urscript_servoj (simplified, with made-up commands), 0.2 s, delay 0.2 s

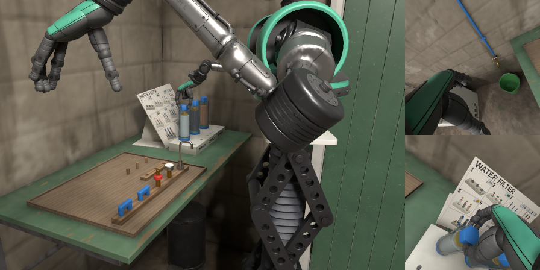R joints -37 59 39 106 53 -59 23, 376 -556 214, 0 0 -100, 92 -39 0, 32, tips 15 24 124, 24 71 125, 6 71 125, -9 40 61, -21 40 54. L joints 21 70 16 112 72 -96 15, 418 426 462, 0 0 -100, -100 0 0, 96, tips 15 12 123, 21 -106 124, 4 -106 125, -13 -107 122, -28 -104 102. Torso joints 433. Base. Camera 173 944 542, 7 -95 -30, -100 -8 1
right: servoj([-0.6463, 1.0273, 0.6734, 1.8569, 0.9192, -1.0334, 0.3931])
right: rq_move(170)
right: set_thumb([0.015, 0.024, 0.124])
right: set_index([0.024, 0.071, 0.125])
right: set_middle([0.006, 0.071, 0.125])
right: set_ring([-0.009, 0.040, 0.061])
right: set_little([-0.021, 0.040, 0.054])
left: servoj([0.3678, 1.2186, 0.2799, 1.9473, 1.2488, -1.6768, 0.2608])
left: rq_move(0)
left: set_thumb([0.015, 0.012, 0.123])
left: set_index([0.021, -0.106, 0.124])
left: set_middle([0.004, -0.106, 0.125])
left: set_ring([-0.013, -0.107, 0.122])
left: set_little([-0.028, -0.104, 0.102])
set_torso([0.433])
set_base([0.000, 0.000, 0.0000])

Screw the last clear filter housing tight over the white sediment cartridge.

right: servoj([-0.3503, 1.1245, 0.3175, 1.8914, 0.5227, -1.4890, 1.3625])
right: rq_move(209)
right: set_thumb([0.016, 0.043, 0.119])
right: set_index([0.022, 0.061, 0.123])
right: set_middle([0.006, 0.059, 0.121])
right: set_ring([-0.010, 0.041, 0.057])
right: set_little([-0.021, 0.041, 0.052])
left: servoj([0.3685, 1.2189, 0.2777, 1.9460, 1.2486, -1.6754, 0.2604])
set_base([0.000, 0.000, 0.0002])
